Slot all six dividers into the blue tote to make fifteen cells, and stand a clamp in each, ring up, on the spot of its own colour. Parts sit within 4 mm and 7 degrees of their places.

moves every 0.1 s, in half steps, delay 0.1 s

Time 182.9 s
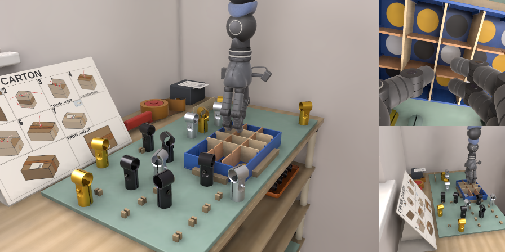C522 R531589483499600499462499407020t500478676i515520678m485520678e550393486

R488480619496450500500e498500498
R488484621496448502500e496510504
R488484621498448502500
R488486619498448500500
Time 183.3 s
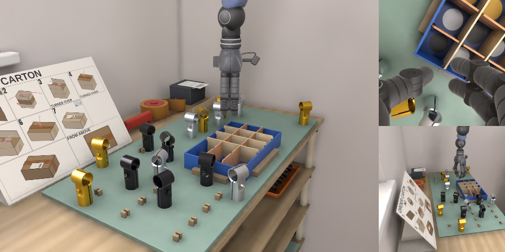C522 R527586508500600496499496400020t500478676i515520678m485520678e550393485

R488486619498448500500
R488490619498448500500
R488492621498448500500
R488494621498448500500
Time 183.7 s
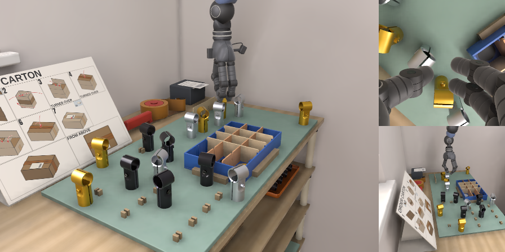C522 R524584533503600495536494407020t500478676i515520678m485520678e548399487

R488496619498448500500
R488500619498450500500e476578528
R488508617498450500500
R489518609500454500500
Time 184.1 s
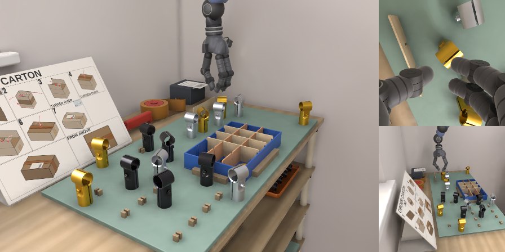C522 R521584559506600494568491427020t500478676i515520678m485520678e544412492

R490526594500458500500
R495530564500472500500
R497530534502484502500
R499520512502494502500
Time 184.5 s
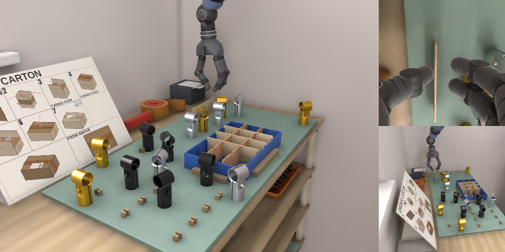C522 R519591573508600494582491444020t500478676i515520678m485520678e542426498

R502508504
R502502498
R502500498
hold
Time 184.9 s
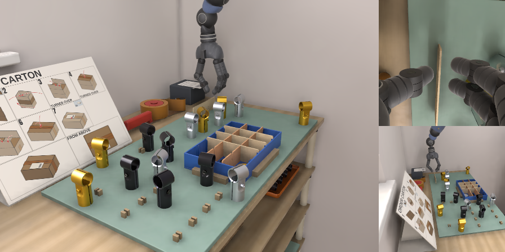C522 R519593574507600495583491444020t500478676i515520678m485520678e542428498

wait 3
R502496496
hold
hold
R502496498
